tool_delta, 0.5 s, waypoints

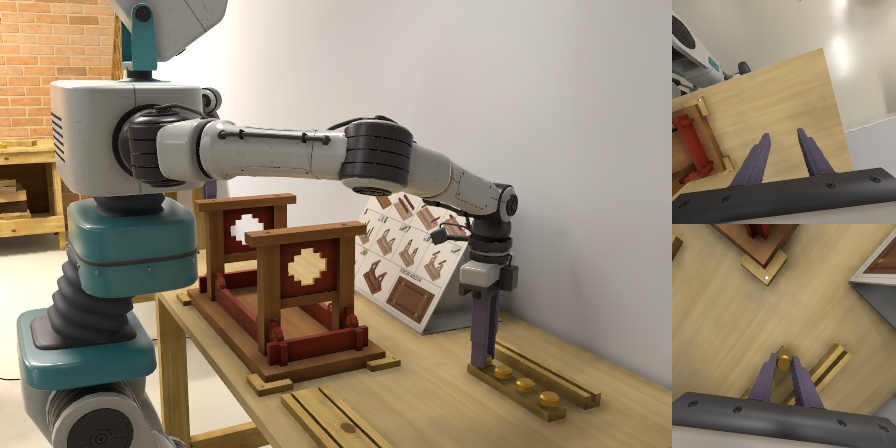R 248 460 1038, 0 100 0, 54 0 84, 27. L -311 335 1650, 0 100 1, -30 -1 95, 49. Base. Camera 494, 0 22 97, 100 -1 0

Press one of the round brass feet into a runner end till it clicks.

R556509430500500475474 L501500500500500499500
